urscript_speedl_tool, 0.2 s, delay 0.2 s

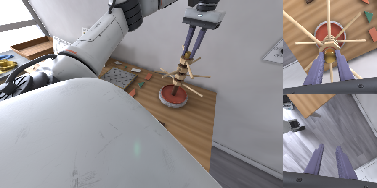R 460 194 -23, 0 100 0, 96 0 27, 32. L 231 228 462, 0 100 0, -66 0 75, 29. Base. Head 53 49. Camera 558, 0 75 66, 100 0 0

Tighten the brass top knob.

speedl(in_tool([0.000, 0.000, 0.000, 0.00, 0.00, 0.00]), a=5) # right
rq_move(192) # right
speedl(in_tool([0.000, 0.000, 0.000, 0.00, 0.00, 0.00]), a=5) # left
rq_move(176) # left
set_base([0.000, 0.000, 0.00])
set_head([0.00, 0.00])
